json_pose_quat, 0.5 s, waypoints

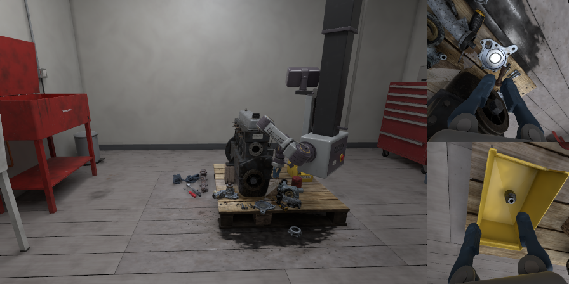R 321 -579 210, 4 -1 -100, 22 98 0, 52. L 249 67 245, 5 15 -99, 13 98 16, 9. Base. Camera -446 1326 854, 69 -67 -27, -70 -71 0
{"right": {"position": [0.321, -0.579, 0.210], "rotation": [0.021, 0.108, 0.994, -0.004], "gripper": 0.052}, "left": {"position": [0.249, 0.067, 0.245], "rotation": [0.021, 0.069, 0.994, 0.078], "gripper": 0.009}, "base": [0.000, 0.000, 0.000]}

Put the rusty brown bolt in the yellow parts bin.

{"right": {"position": [0.316, -0.582, 0.212], "rotation": [0.018, 0.104, 0.994, -0.004]}, "left": {"position": [0.238, 0.058, 0.253], "rotation": [0.018, 0.084, 0.993, 0.081], "gripper": 0.000}}
